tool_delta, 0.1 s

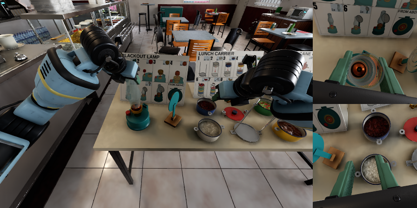R 247 293 340, 0 82 57, 100 -1 1, 37. L -100 266 426, 19 81 56, 95 0 -32, 43. Base. Head 0 43. Camera 1368, 0 69 73, 100 0 0

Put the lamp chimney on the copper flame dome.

R500500500 L493502510500500500492 B500500500
